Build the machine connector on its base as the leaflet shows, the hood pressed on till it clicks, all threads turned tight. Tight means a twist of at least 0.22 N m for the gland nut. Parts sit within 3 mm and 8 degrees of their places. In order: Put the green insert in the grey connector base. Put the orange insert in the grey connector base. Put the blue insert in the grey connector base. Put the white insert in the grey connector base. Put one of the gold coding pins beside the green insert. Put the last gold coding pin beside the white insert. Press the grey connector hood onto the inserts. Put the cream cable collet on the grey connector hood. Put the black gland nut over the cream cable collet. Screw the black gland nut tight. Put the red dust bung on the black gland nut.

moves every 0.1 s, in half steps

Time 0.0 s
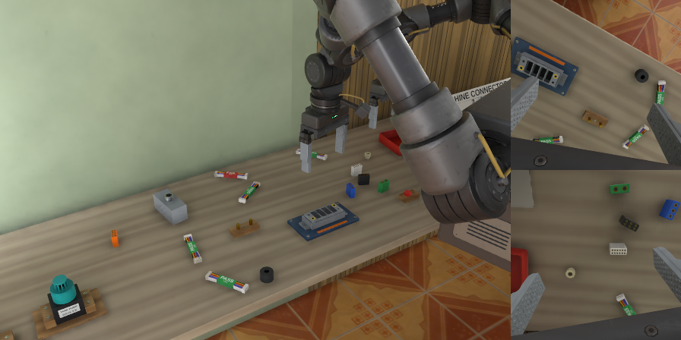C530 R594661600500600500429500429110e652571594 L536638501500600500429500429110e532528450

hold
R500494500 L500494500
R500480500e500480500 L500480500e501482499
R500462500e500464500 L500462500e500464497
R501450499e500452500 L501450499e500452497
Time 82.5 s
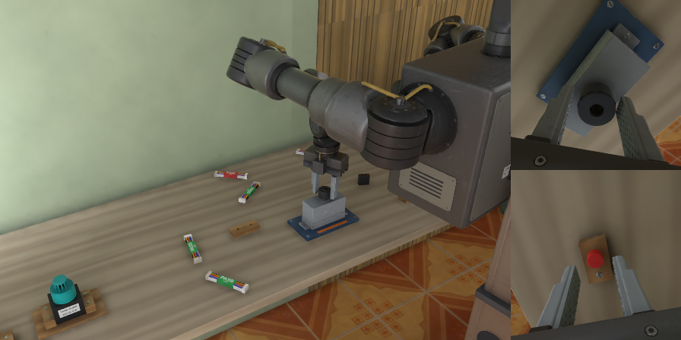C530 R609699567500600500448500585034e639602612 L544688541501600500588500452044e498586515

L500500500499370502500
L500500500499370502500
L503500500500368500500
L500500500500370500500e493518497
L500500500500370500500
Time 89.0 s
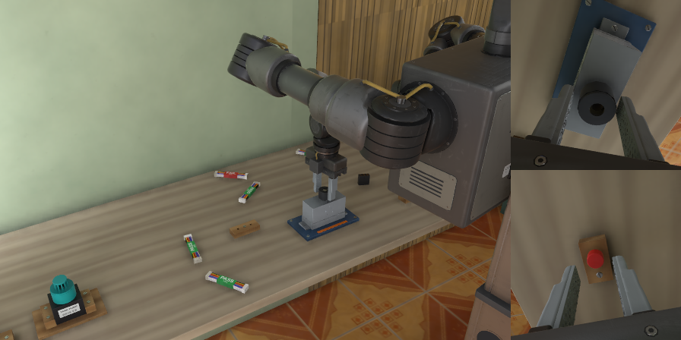C530 R609699567500600500448500585034e639602612 L543688541500600500570500428044e499584516

L500500500500370500500
L501500498499370502500
L500500500499368502500
Re498500499 L500500500500370500500e494518495
L500500500500368500500
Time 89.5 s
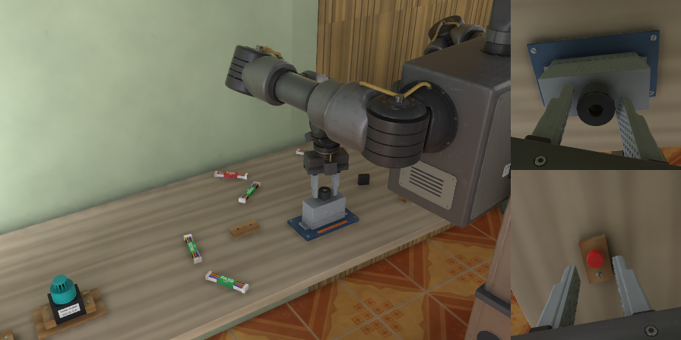C530 R609699567500600500448500585034e639602612 L543688541500600500596500530044e497589515

L500500500500370500500
L500500500500370500500
L500500500499370502500
L500500500499370502500e502500501
L502500501500370500500e505490507
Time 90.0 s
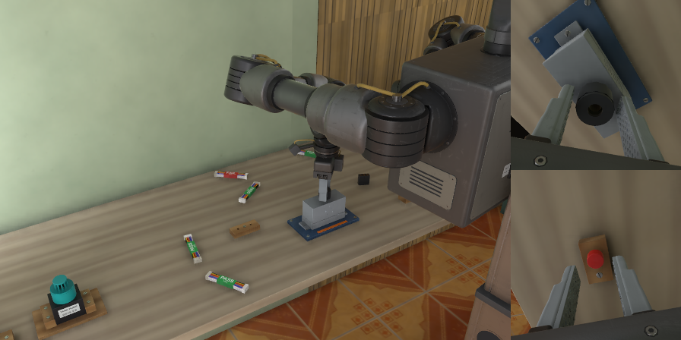C530 R609699567500600500448500585034e639602612 L544688541500600500528500596044e496594514

L500500500500370500500
Re502502501 L501500498500370500500e502498501
L498498499500370500500e502492504
L500500500500372500500
L500500500498392499500
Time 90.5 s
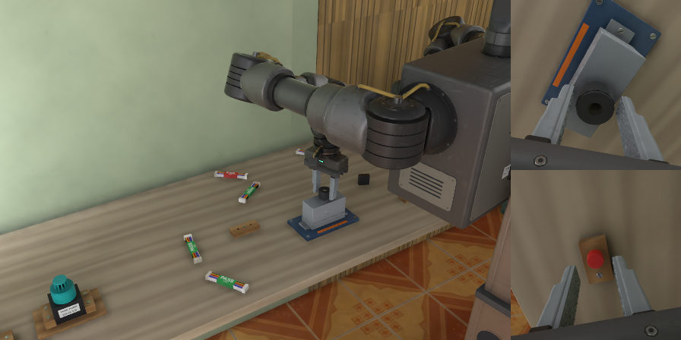C530 R609699567500600500448500585034e639603612 L544688541500600500421500561044e496593514

L500500500498418499460
L500500500500452500460
L498500499499480502460
L500500500500496500466
L499500502500502500500
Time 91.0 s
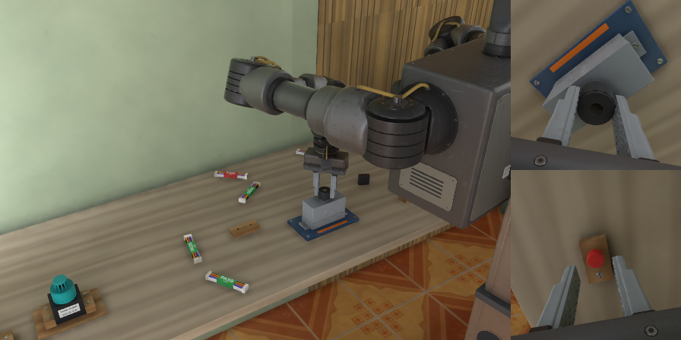C530 R609699567500600500448500585034e639603612 L544688541501600500406501535033e495595513

L499500502500520500500
L499500502500542500500e503486503
L499500502502576501500
L499500502502606501500
L499500502500626500500
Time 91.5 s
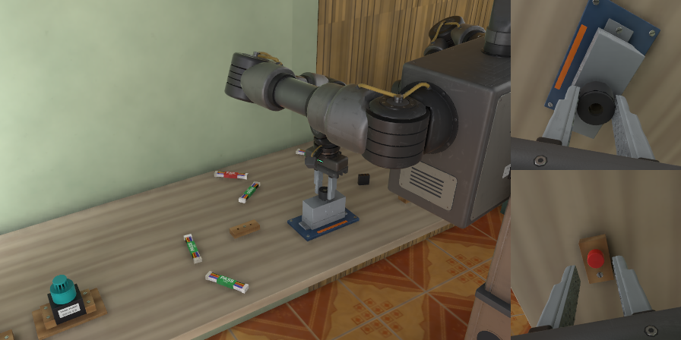C530 R609699567500600500448500585034e639603612 L544688541500600500440500580033e496593514

L499500502500630500500e507476508
L497500500501630498500
L497500500501630498500
L497500500501630498500e511474506
L497500500501630498500
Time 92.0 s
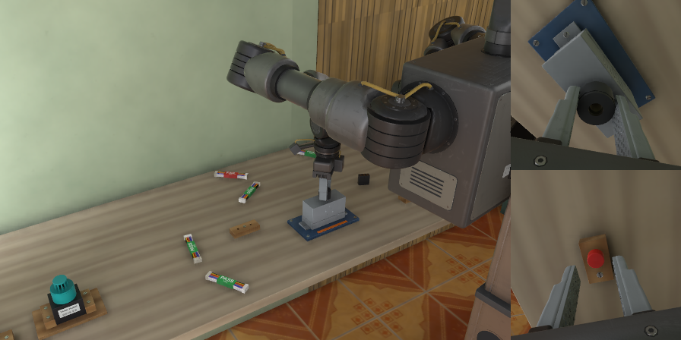C530 R609699567500600500448500585034e639603612 L544688541500600500543500590033e498587516

L497500500501632498500
L497500500501632498500
L499500502501630498500e509476505
L499500502501632498500
L499500502501630498500
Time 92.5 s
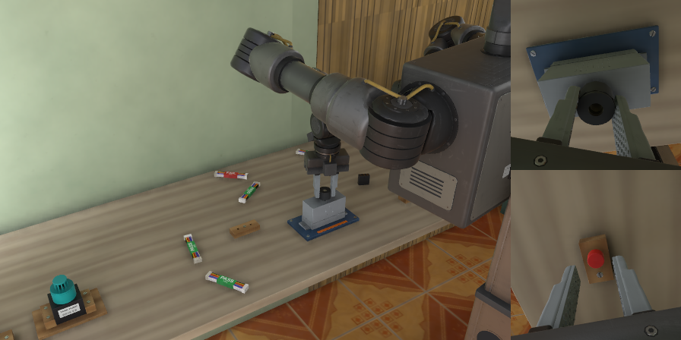C530 R609699567500600500448500585034e639603612 L544688541500600500600500502033e501582517

L499500502501630498500e513476506
L499500502501630498500
L499500502498632499500e506490502
L499500502498632499500
L499500502498630499500e500496500
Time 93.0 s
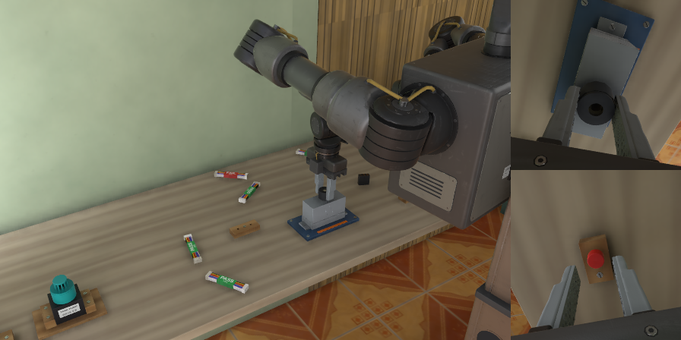C530 R609699567500600500448500585034e639603612 L544688541500600500557500418033e503578518

L499500502498630499500e494504498
L499500502498630499500
L499500502498630499500
L499500502498630499500
L499500502498608499500
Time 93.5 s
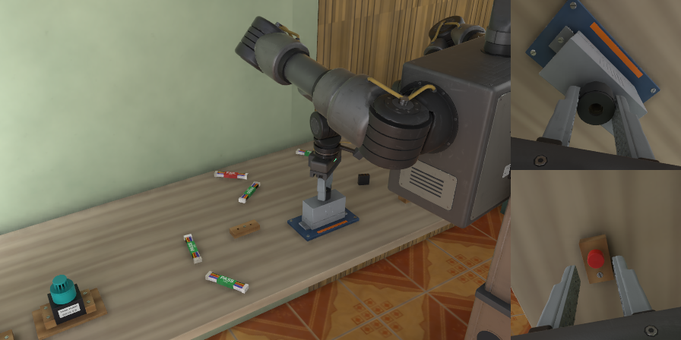C530 R609699567500600500448500585034e639603612 L544688541500600501444501417033e504577519

L499500502498582499500
L499498502500546500500
L499498502500520500500
hold
hold
L499498502499500502511
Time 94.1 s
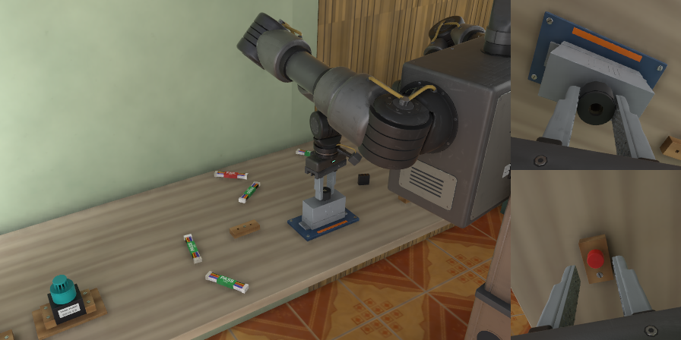C530 R609699567500600500448500585034e639603612 L544688541500600501423501437033e505575519

hold
hold
hold
L500500500500498500500
L501500498500482500500
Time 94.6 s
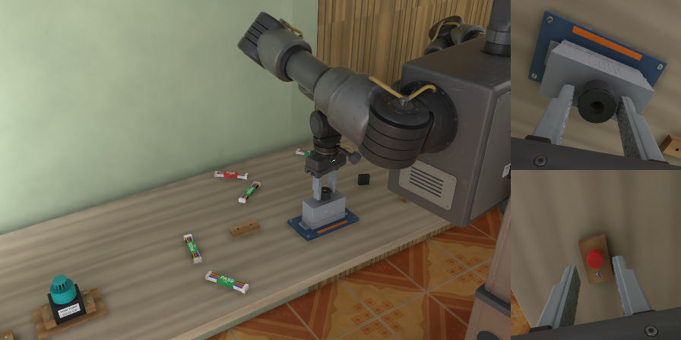C530 R609699567500600500448500585034e639603612 L543688541500600500423500436044e506575519

L500500497500458500500
L500500497500424500500
L498500499500394500500
L500500500500376500500e485520493
L500502500500370500500
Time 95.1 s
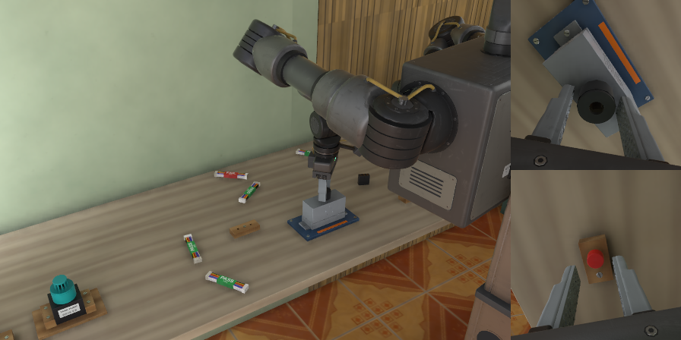C530 R609699567500600500448500585034e639603612 L543688541500600500469500405044e503579518

L500500500500372500500
L501500498500370500500e489518494
L500500500500370500500
L500500500500368500500
L500500500500370500500
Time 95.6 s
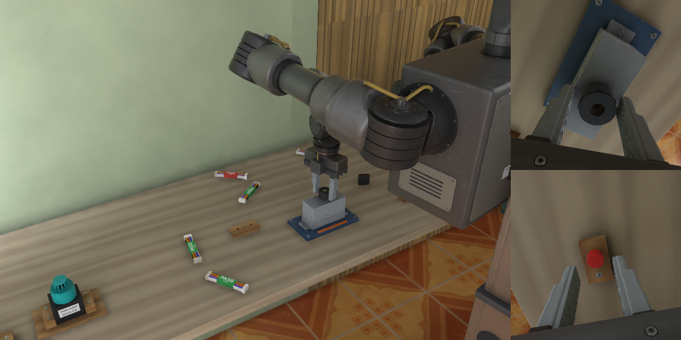C530 R609699567500600500448500585034e639603612 L543688541500600500578500438044e500584516

L501500498500372500500
L500500500500372500500
L500500500499370502500e493520497
L500500500499370502500
L503500500500370500500
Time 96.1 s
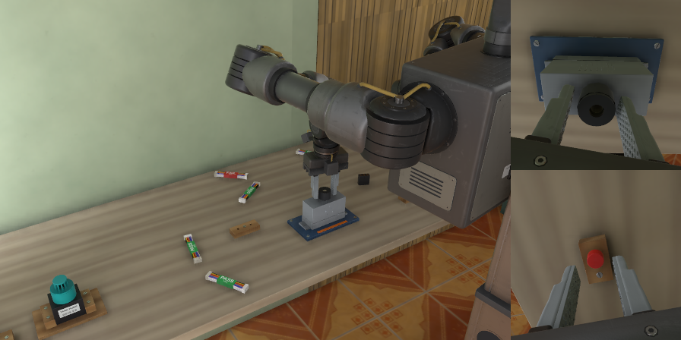C530 R609699567500600500448500585034e639603612 L543688541500600500595500531044e497590515

L500500500500370500500e492518494
L500500500500368500500
L500500500500370500500
Re500502500 L501502498500370500500e502500501
L500500500500372500500
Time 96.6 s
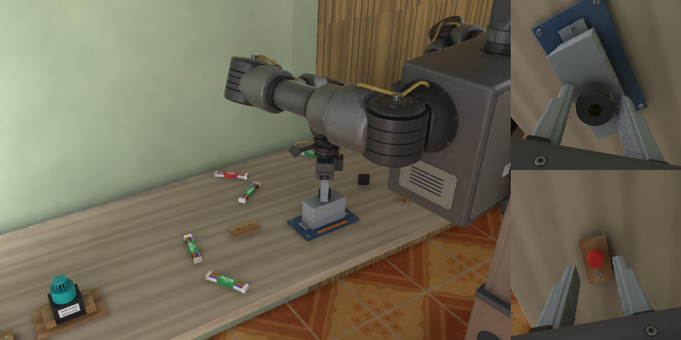C530 R609699567500600500448500585034e639603612 L544689541500600500505500600044e496594514

L500498500499370502500e500500500
L500500500497370500500e500500500
Re498500499 L500500500500372500500e503490503
L500500500500394500500
L500498500500418500460
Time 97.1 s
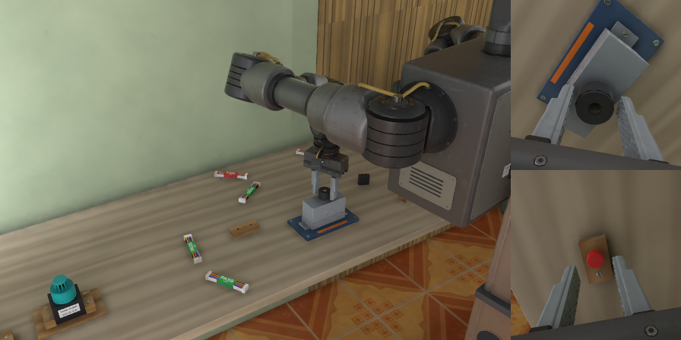C530 R609699567500600500448500585034e639603612 L544688541500600500416500554044e496593514

L500500500500452500460
L500500500500480500460
L497500500500496500490
L497500500500502500490
L497500500500518500490
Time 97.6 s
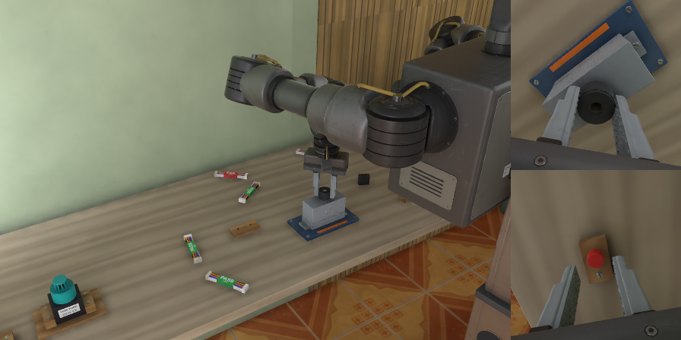C530 R609699567500600500448500585034e639603612 L544688541500600500406500535033e496594513

L497500500500542500500
L497500500500578500500e507484508
L497500500500606500500
L497500500500626500500
L497500500500630500500e509474508
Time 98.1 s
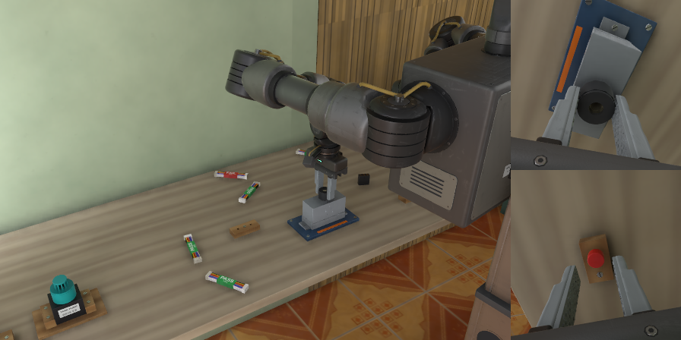C530 R609699567500600500448500585034e639603612 L544688541500600500448500585033e497591515

L497500500500632500500
L497500500500634500500
L497500500501632498500
L497500500501634498500e511472506
L496500502501632498500
